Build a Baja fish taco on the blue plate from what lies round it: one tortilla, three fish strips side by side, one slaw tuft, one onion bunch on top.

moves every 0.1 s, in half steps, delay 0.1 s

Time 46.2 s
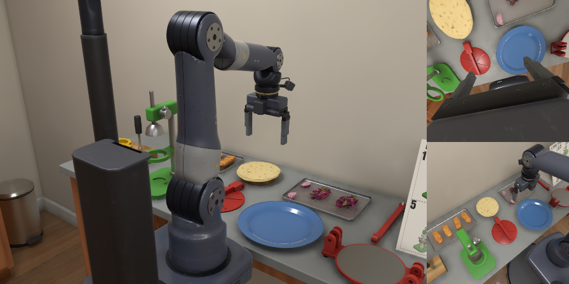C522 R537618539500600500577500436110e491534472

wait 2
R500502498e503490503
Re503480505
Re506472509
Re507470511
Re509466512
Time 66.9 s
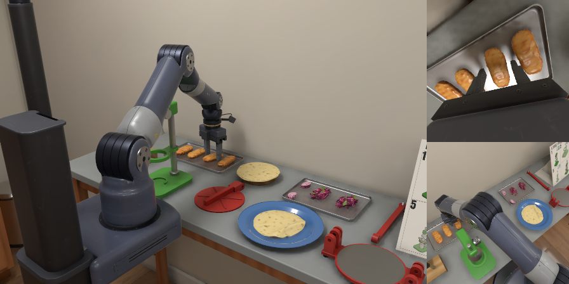C522 R496674631500600500565500424057e471565568

R500498498502500500497
hold
hold
R500498498500500502497
R500498498
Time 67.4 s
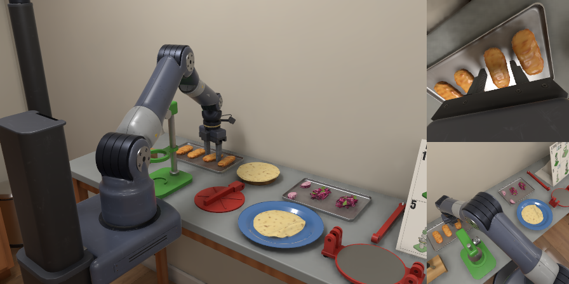C522 R496674631500600500565500424054e471565568

R501498498500500500497
hold
R500498498500500500497
hold
R500498498500500500497
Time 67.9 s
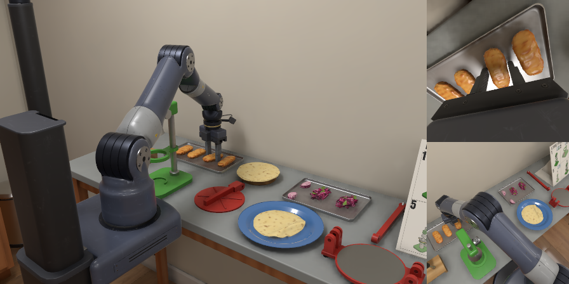C522 R496674631500600500565500424045e471566568

hold
R499498496500500500497
hold
R499498496500500500497
hold
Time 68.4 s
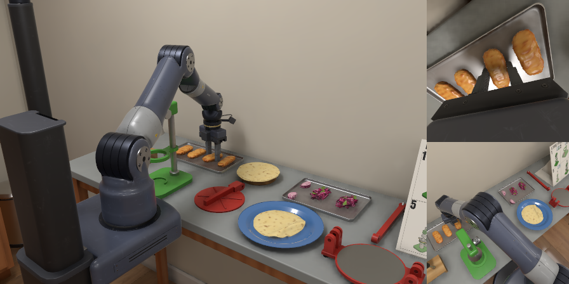C522 R496674631500600500565500424039e471566568

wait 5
R501496496
hold
hold
hold
R499484496
R501466494
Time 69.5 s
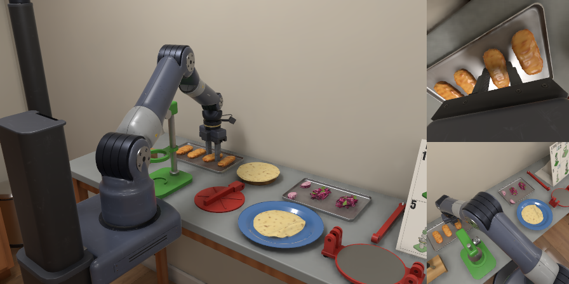C522 R496674631500600500565500424038e471565568

R505440486
R511420475
R520406452
R531408429500502500500
R541424410
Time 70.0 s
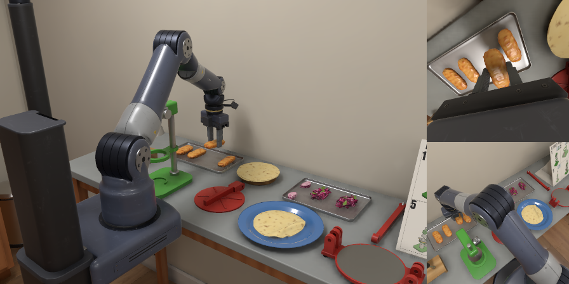C522 R499655623500600500565500424038e470554560

R547444395500502500500
R550464388
R551478383498504500500
R553488383498504500500
R553492383
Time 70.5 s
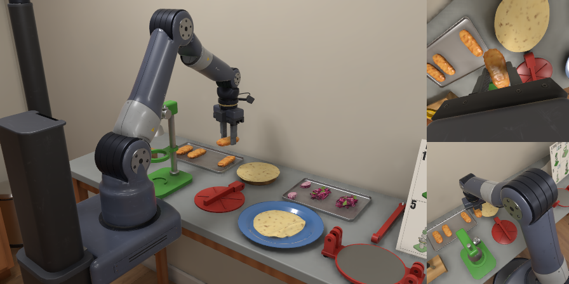C522 R512644595500600500563500423038e472538540

R552496381500502500500
R554498381500504500500
R553500383
R552500381498502499500
R552502381498502499500
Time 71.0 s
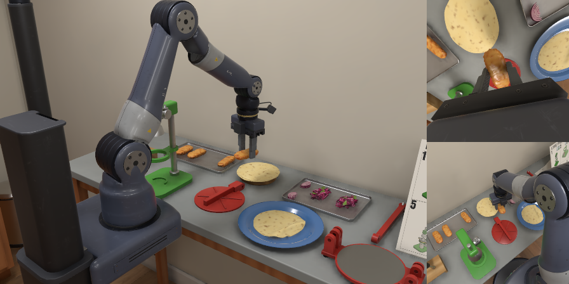C522 R526643563500600501562501421038e476531523

R553504383498504500500
R553506383
R552508381500502500500
R551514383500502498500
R549524386
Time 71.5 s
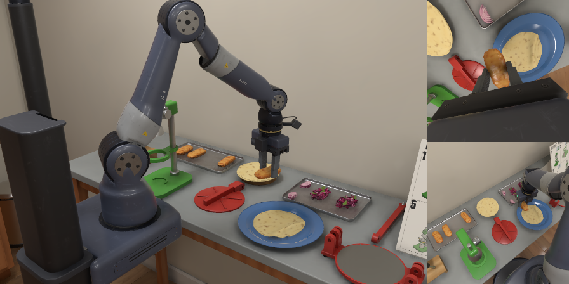C522 R540645531499600501560501420038e481530510

R546540391498502500500
R544558397498504500500
R534578418
R525588439
R514580464
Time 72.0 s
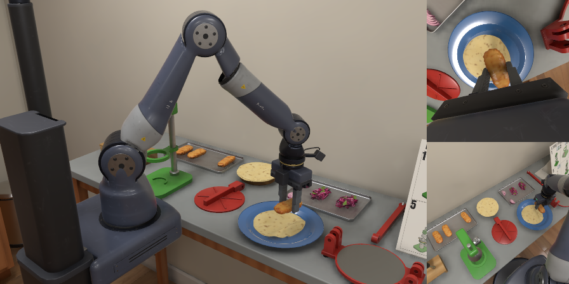C522 R551660505499600500558501419038e494537500

R506562482
R503542493
R501526498
R500512498
hold
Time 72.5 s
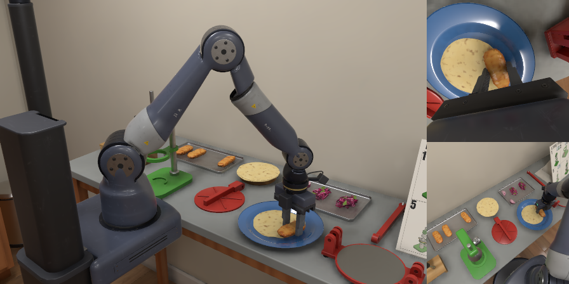C522 R553673501500600500558500419038e505545498

R498498500
hold
hold
hold
R498500500
R499500502
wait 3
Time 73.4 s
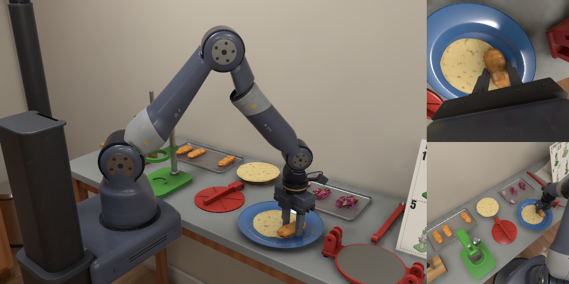C522 R553673502500600500558500419038e505545499

R498496500
R497492503
R494492508
R490496511
R492502508
R495506503
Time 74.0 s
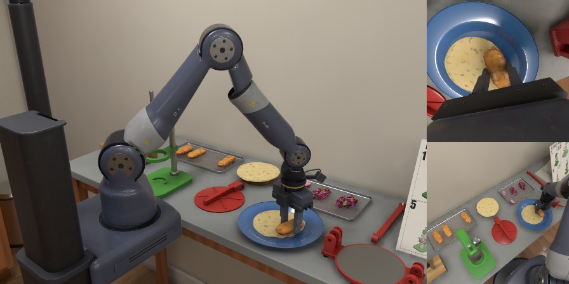C522 R551672503500600500558500418038e504544499

R498506500
hold
hold
hold
R498498500500500500508
hold
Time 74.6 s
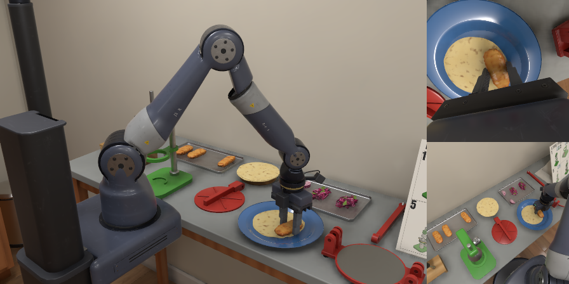C522 R551673504500600500558500418038e504545500

hold
hold
R499488502
R497466505
R493438516500502500500
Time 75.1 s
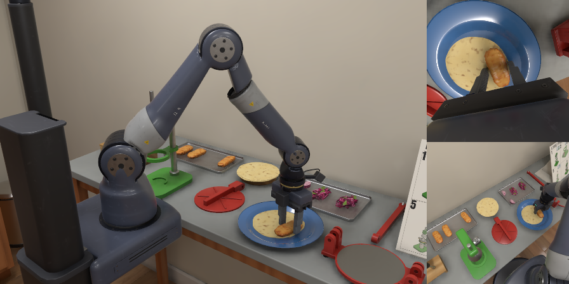C522 R551672504500600500558500418046e504544500

R485414532500506500500
R472410556500512500540
R461422579500518500540
R452438595500522500540
R446456605500526500540
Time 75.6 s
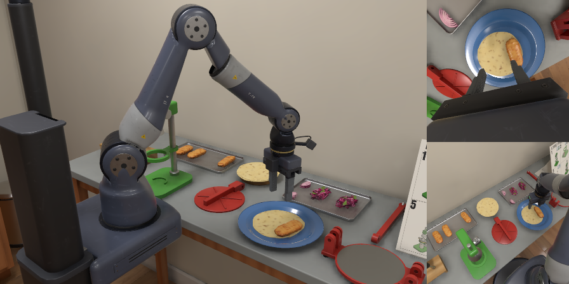C522 R544651519500600500549500413062e488533504

R443474610502528500540
R442486612502530500535
R442492612500532502500
R438494615500532502500
R438498615502534500500
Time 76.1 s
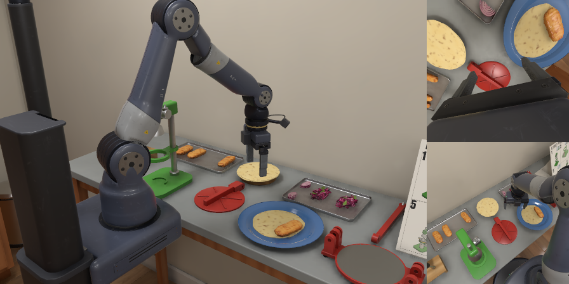C522 R529645548500600499523499403107e477529515

R438500613502536500500
R440500611502536501500
R440500613502536501500
R440504611502536500500
R440504613502536500500
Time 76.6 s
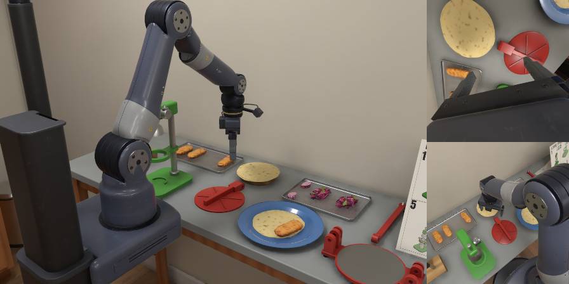C522 R513645579500600500490500400110e471531528

R440506613500534502500
R440506613502534501500
R440510613502532500500
R441512610502530500500
R441522610502530500500
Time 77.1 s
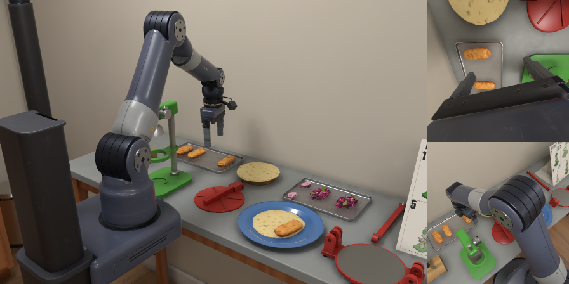C522 R496646610500600500460500408110e467539545

R443532608502528500500
R445544601500524502500
R453556589502520501500
R463560568502516500500
R475552543502510500500
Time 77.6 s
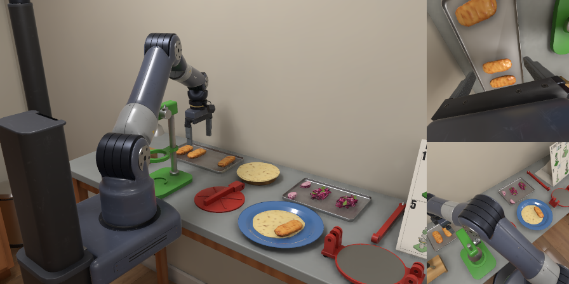C522 R482658637500600499440500420110e462556565

R487534522502506500500
hold
hold
hold
hold
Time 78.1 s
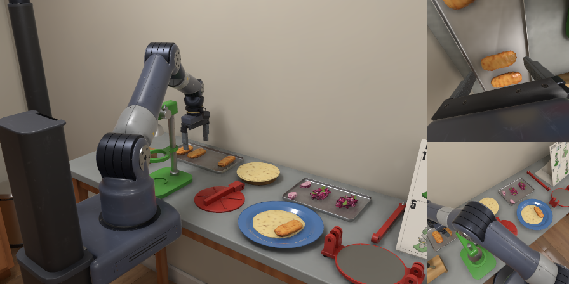C522 R479664642500600500437500423110e461564570

hold
R503498495
hold
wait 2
R501516496500498500500
R501534494500496500500
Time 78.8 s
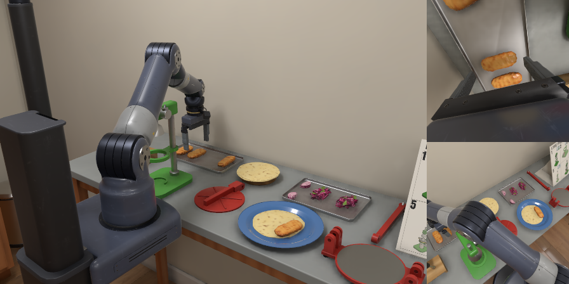C522 R480664642500600500437500423110e461564570

R499540494500496502500
R499532496
R501526496
R501518496
R500508498
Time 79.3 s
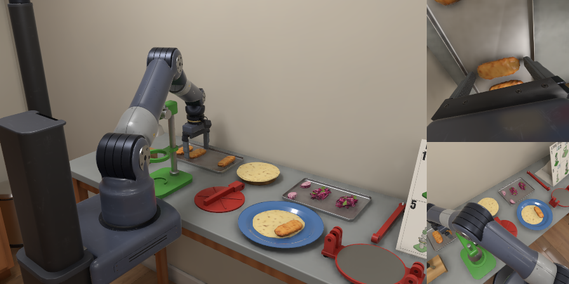C522 R480673641500600500439500421110e462568572

hold
hold
R499498496500500500497
hold
R501498498500500500497
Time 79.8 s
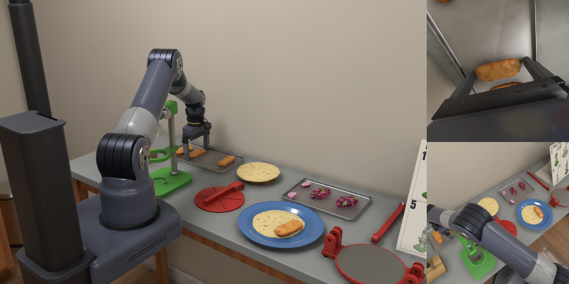C522 R480674641500600500438500421108e462569573

hold
R501498498502500500497
hold
R499496496500500500497
hold
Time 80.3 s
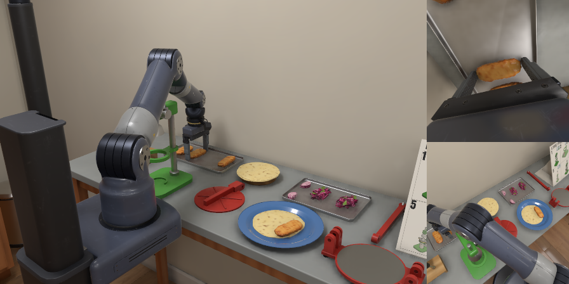C522 R480674641500600500438500421102e462569573

R500498498500500500497
hold
R500498498500500500497
hold
hold
R501498496
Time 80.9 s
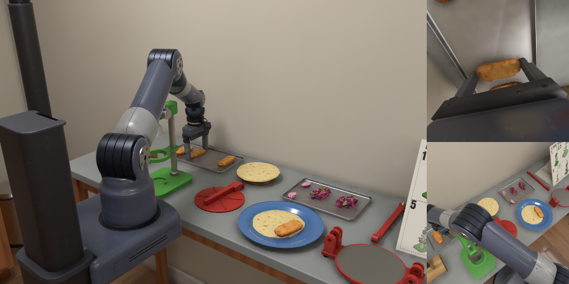C522 R480674641500600500438500421094e462569573

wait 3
R501484496
R503466493
R507440484
R514422472
R527416447500502500500
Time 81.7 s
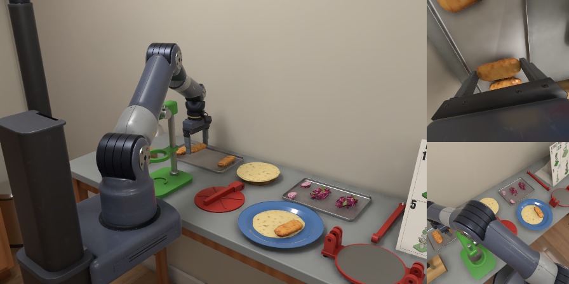C522 R481666639500600500439500421094e462564570

R539418421500504500500
R549436402500506500500
R555456393500506500500
R558472388498506500500
R560480386498508500500
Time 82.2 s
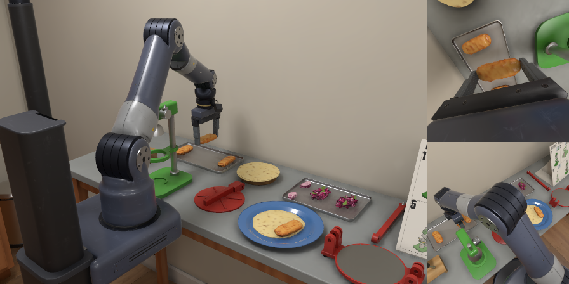C522 R493649616500600501435501424094e465545553

R558488386500508500500
R558490386500508500500
R559490384498508500500
R559490384498508499500
R558492386500508498500
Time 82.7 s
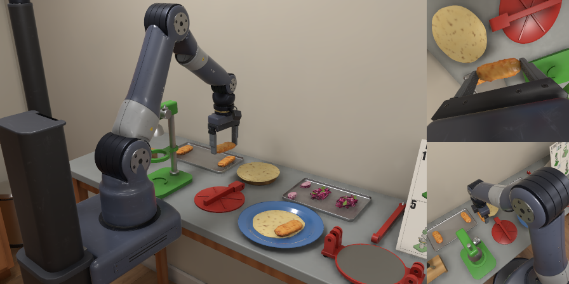C522 R508646585500600501430500429094e470534534

R558494386500510500500
R557496384498510500500
R560498386498508500500
R560502386498508499500
R560506386498508499500
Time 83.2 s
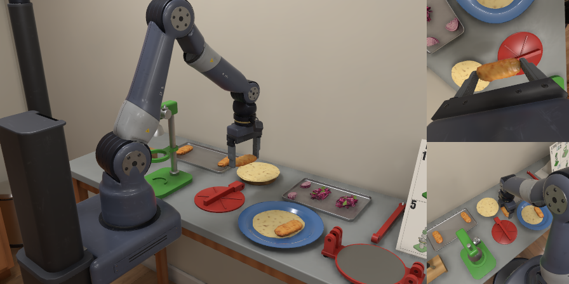C522 R524645554500600501424500435094e474529519

R558510386500508500500
R558520388500506500500
R554536395498506499500
R550554404498506499500
R540574423
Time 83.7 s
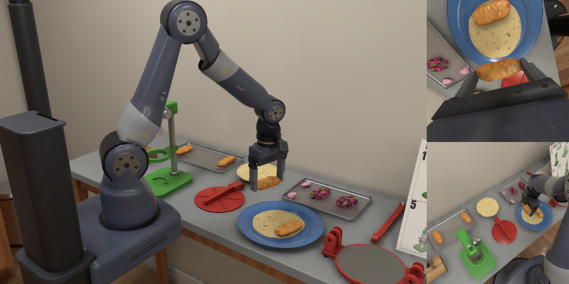C522 R539652525500600501420500440094e482530508

R528586444500504500500
R517582467
R510562483
R506542488
R506526490
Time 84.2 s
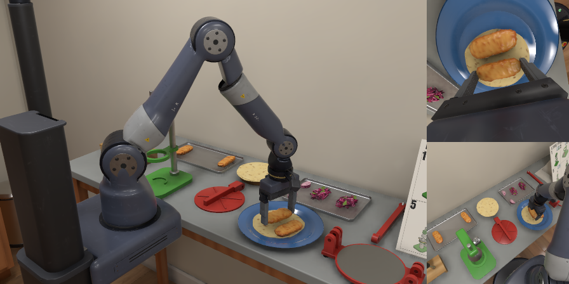C522 R544671513499600501418500442094e499541505

R503512493
hold
hold
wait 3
R499498502
hold
